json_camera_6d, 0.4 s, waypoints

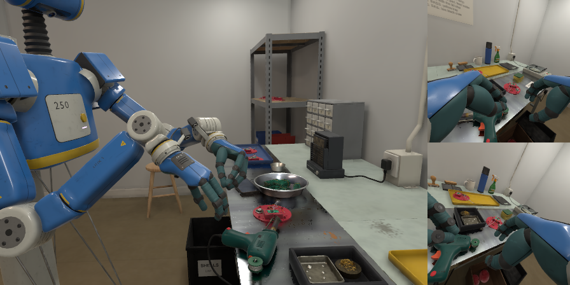R -5 140 578, 36 89 28, 58 2 -81, 47, tips 15 16 124, 24 78 125, 6 78 125. L 33 97 658, -19 78 -60, -93 4 35, 0, tips 15 -41 124, 21 -51 125, 4 -49 125. Base. Camera 582, -4 -98 -20
{"right": {"position": [-0.005, 0.140, 0.578], "rotation": [0.729, -0.457, 0.510, 0.580, 0.017, -0.814], "gripper": 0.047, "thumb": [0.015, 0.016, 0.124], "index": [0.024, 0.078, 0.125], "middle": [0.006, 0.078, 0.125]}, "left": {"position": [0.033, 0.097, 0.658], "rotation": [-0.297, -0.627, -0.720, -0.935, 0.037, 0.354], "gripper": 0.000, "thumb": [0.015, -0.041, 0.124], "index": [0.021, -0.051, 0.125], "middle": [0.004, -0.049, 0.125]}, "base": [0.000, 0.000, 0.000]}

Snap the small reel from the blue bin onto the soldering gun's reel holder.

{"done": true}
